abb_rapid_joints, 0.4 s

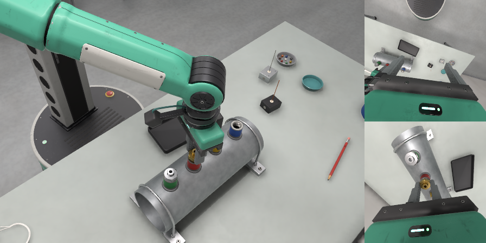R joints 102 21 -124 62 -64 70 147, 753 -205 181, 0 0 -100, -91 42 0, 26. L joints 118 30 -89 104 -63 98 -104, 495 82 455, 0 0 -100, 0 100 0, 110. Torso joints 700. Camera 970 -554 789, -37 51 -78, 77 63 4
T_ROB_R: MoveAbsJ [102.2,21.2,-124.5,61.8,-64.4,70.1,147.1], vmax, fine, tool0;
T_ROB_R: g_MoveTo 26.2;
T_ROB_L: MoveAbsJ [117.6,30.0,-89.1,104.4,-63.2,97.9,-103.5], vmax, fine, tool0;
T_ROB_L: g_MoveTo 110.0;
Set_torso [700.4];

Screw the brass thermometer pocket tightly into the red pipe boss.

T_ROB_R: MoveAbsJ [102.2,21.2,-124.5,61.7,-64.4,70.2,147.2], vmax, fine, tool0;
T_ROB_R: g_MoveTo 40.2;
